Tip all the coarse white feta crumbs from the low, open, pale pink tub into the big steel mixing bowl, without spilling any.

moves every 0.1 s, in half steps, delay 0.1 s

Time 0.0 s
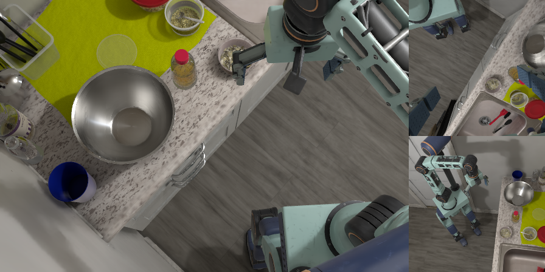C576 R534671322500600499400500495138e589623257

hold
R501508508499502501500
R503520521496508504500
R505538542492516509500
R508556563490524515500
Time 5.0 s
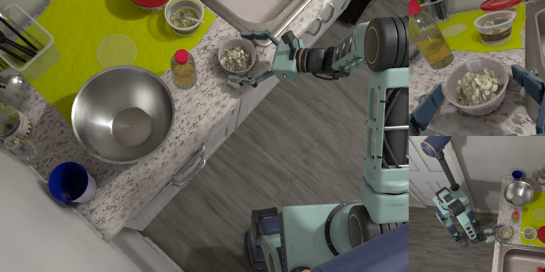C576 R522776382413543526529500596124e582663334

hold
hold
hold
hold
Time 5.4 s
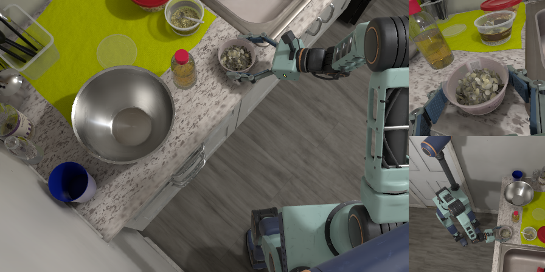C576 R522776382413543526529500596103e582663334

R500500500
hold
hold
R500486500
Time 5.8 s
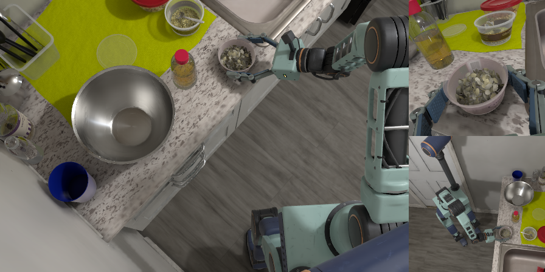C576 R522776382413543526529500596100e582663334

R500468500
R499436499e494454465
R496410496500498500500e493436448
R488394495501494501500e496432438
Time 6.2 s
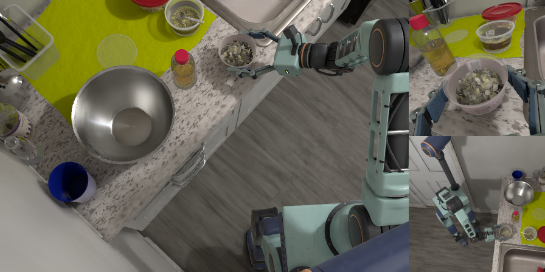C576 R522766382413542526528500596100e582658330

R485392492500490503500
R474396487500486503500
R460402478500484503500
R440416468500482506500
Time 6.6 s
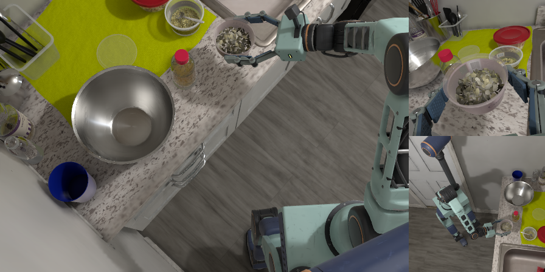C576 R517743379411541519521500598100e581644316

R425436458500480506500
R412458452500478506500
R406474449500478506500
R405488448500478506500
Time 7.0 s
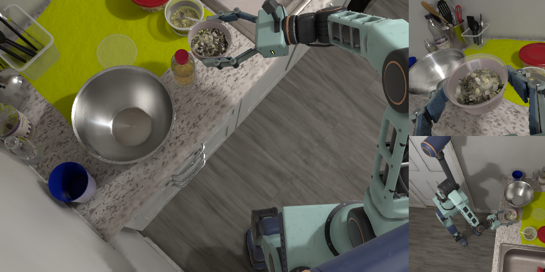C576 R503731371408539507508501600100e578638308

R403496446500478506500
R403500446500478506500
R406504446502480504500
R407506448512480505500
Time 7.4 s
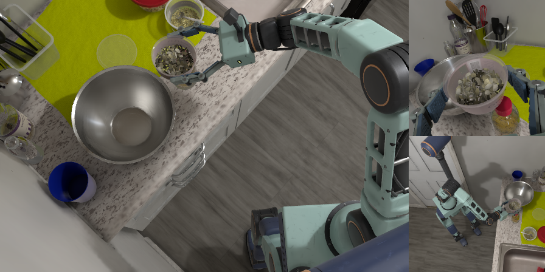C576 R480730357407535490489500599100e572641310

R407508448523478507500e457518507
R405512448527478508500e452520506
R406520449529480507500
R412526452529484507500
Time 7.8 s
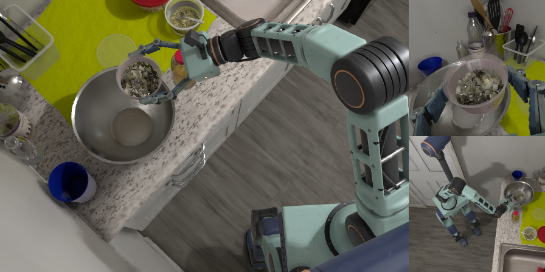C576 R462732347408533481475486596100e562645312

R421530457529490507500
R443528468520494504500
R466520481513496503500
R485510492
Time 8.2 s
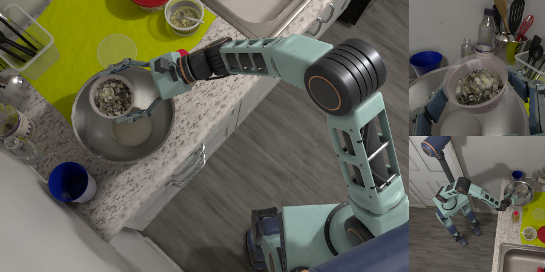C576 R444738337408533479467466588100e554649313

hold
hold
hold
hold
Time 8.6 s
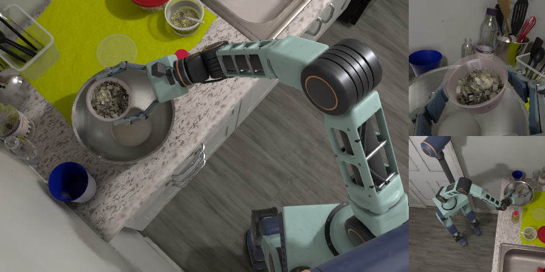C576 R443739336408532479467465588100e553650314

hold
R501500501511496502500
R501500501524492506500
R500500500536488508500
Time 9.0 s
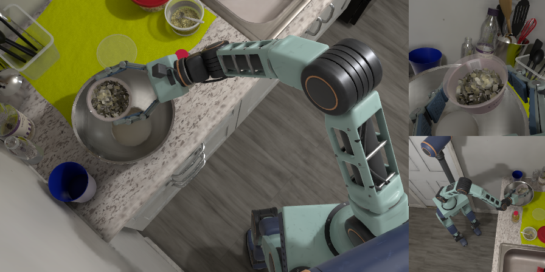C576 R443739337408533479467462586100e553650314

R499500499543484509500
R500500500546482508500
R500500500547482510500
R500498500546484511500e493498493
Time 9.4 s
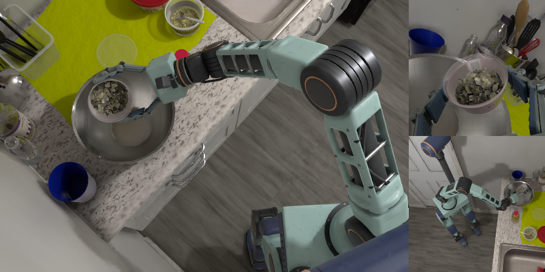C576 R443739337408533479461433563100e552650313

R499500499545484510500
R499500499546484508500
R501500501547482510500
R503500500547482510500
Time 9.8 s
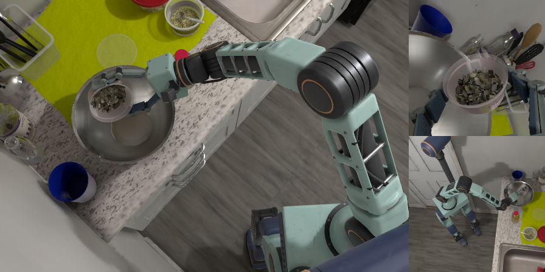C576 R443739337408533479462413531100e551650312

R500500500547484510500
R499500499546484511500
R500500500545482510500
R501500501546482508500
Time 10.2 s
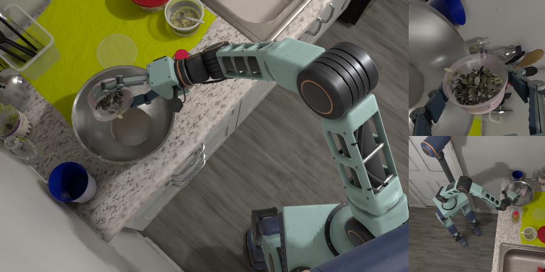C576 R443739336408532479468405494100e551650312

R500500500547484510500
R499500499547484510500
R500500500546484508500
R500498500546482508500
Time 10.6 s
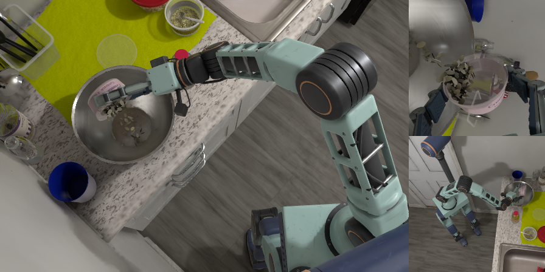C576 R443739337408533479478412458100e551650312

R500498500546482511500e491500495
R500500500546482511500
R500502500546484508500
R500500500543486509500
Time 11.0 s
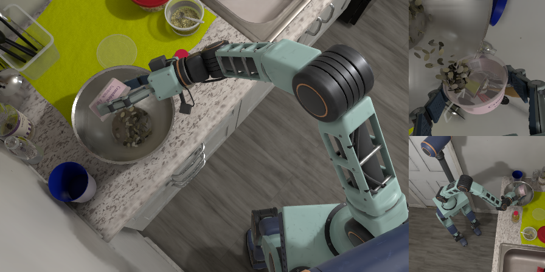C576 R443739337408533479492431428100e549650311

R500500500537486509500
R500500500532488507500
R501500501523492504500
R501498499511496502500
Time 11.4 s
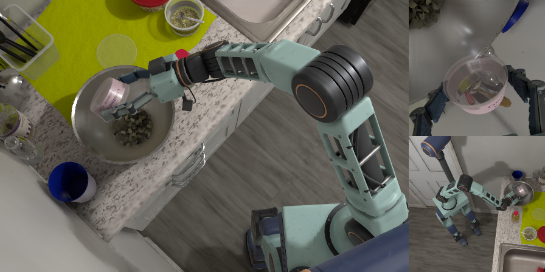C576 R443739337408533479503452412100e549650310

R500500500
R500500500500500500500
hold
hold
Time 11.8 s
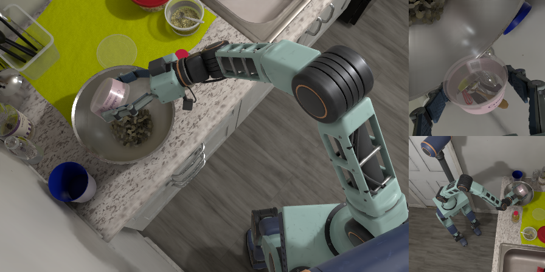C576 R443739337408533479504455411100e549650310

hold
R499500501481506497500
R500500500461514492500
R500500500440522487500
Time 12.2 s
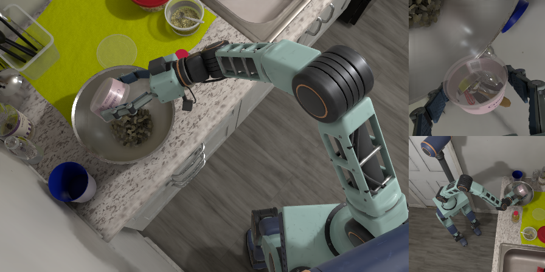C576 R443739337408532479501447415100e549650311

R500500500422528482500
R500500500414532483500
R500500500414532483500
R500500500412532481500
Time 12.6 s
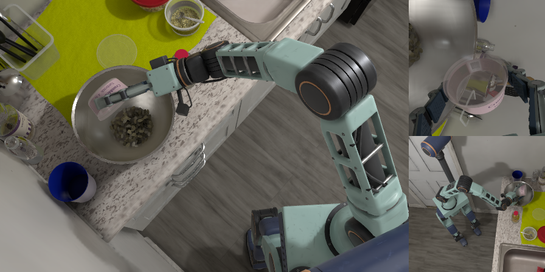C576 R443739337408533479481414452100e550650312

R500500500412532481500e500500500
R500500500412532481500
R499500499417530482500
R500500500430526486500
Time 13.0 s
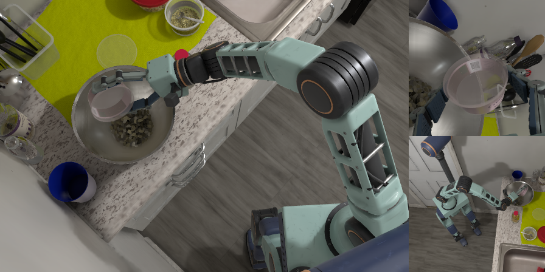C576 R443739337408533479462412528100e551650312

R504498501444520488500
R518488510463516494500
R535476520480514498500
R559462533483516498500
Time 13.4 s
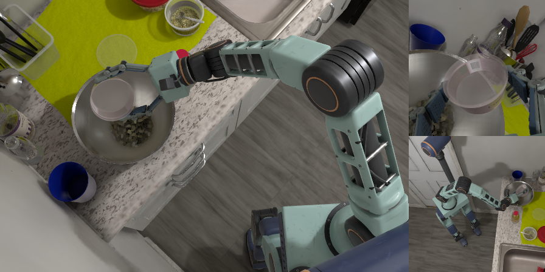C576 R446737338407532481463431563100e553649313

R579456543480520498500
R588458548477522499500
R591462551477522499500
R590470550477522499500
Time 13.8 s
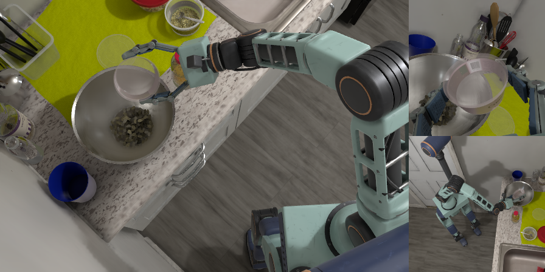C576 R463728348406531490473442577100e563642308

R593478552477522499500
R595488552477522499500
R596498555477524499500
R593510552477522499500e523498501
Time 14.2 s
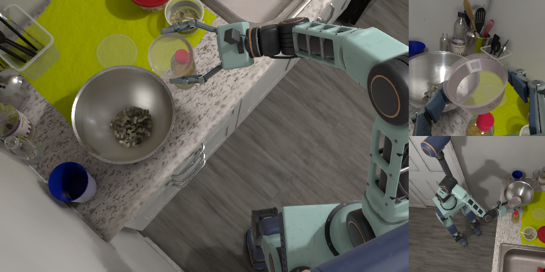C576 R483724359405532501487457589100e573637305

R593524552477522499500
R588538551477522499500
R584550547477522499500
R578566542479524497500
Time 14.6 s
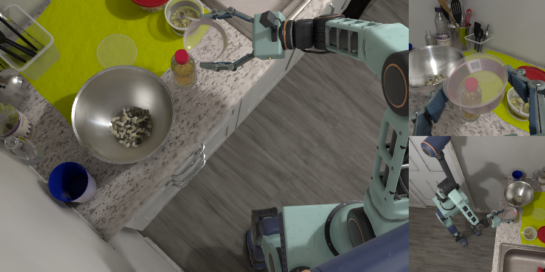C576 R503730371407534511502473596100e578638307

R568578538477524496500
R557588532476524497500
R547596525477522499500
R537602519479520497500
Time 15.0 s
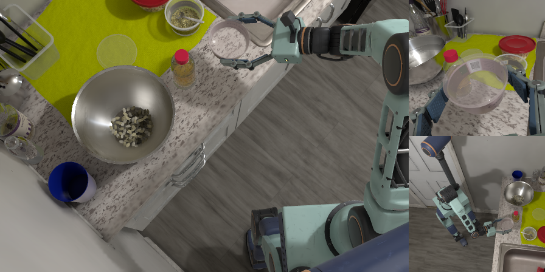C576 R515745378410538520517488598100e581644317

R525600514484518497500
R516586509491512498500e493552547
R509570505
R503552503
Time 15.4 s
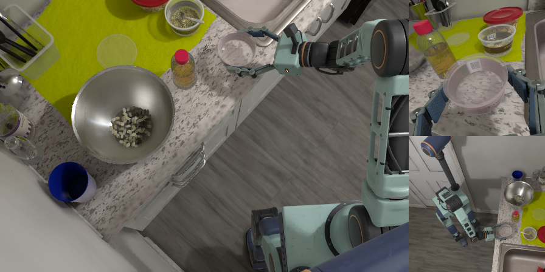C576 R522768382413542526529500596100e581656329

R503538500
R501524501
R500516500
hold
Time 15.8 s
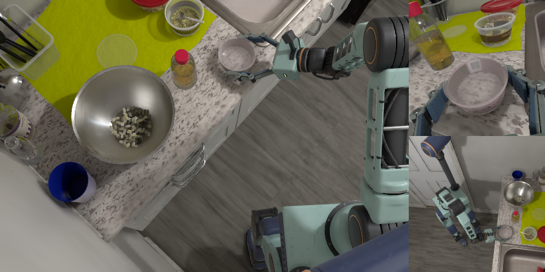C576 R522775382413542526529500596100e581663334

hold
R500500500500500500524
hold
hold
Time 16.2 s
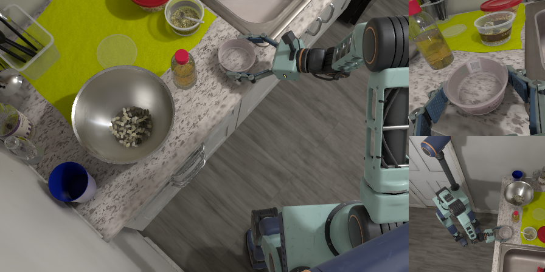C576 R522776382413542526529500596105e581663334

hold
hold
hold
R501500499500500500514
R512494495
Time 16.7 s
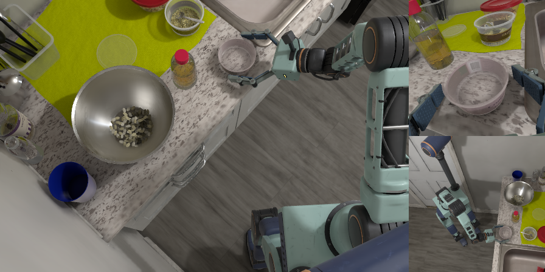C576 R522776382413542526529500596125e581663334

R525484493
R543466487
R556450482
R560434481
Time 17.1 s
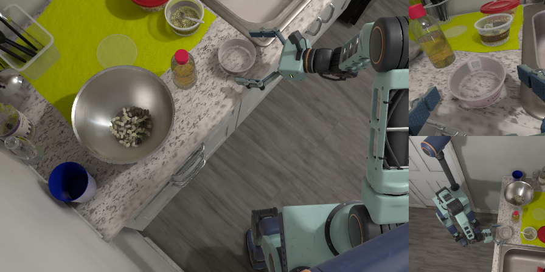C576 R526773381413542526529500596138e584660332

R554426484
R544426486
R535430488
R524446491
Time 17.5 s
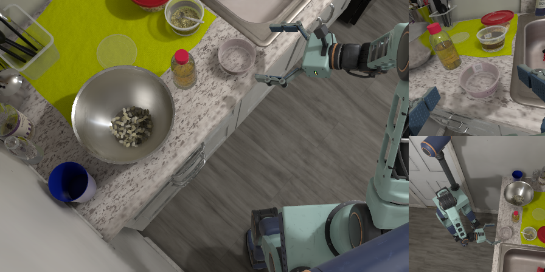C576 R539757377413542527529499596138e589648322

R512468495
R504486501
hold
hold
